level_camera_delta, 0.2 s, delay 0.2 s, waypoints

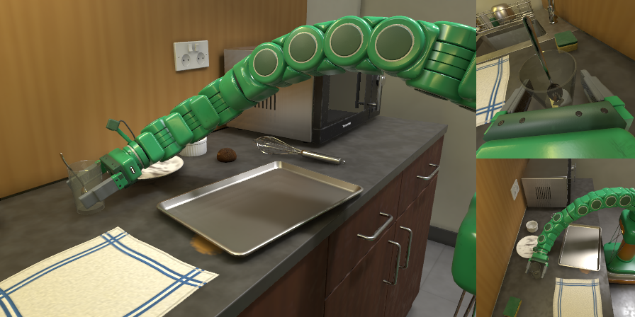R -340 330 743, -76 37 -54, -58 0 81, 94. Camera 374, -1 33 94, 100 2 0

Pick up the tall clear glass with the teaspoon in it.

R500498500500500500500
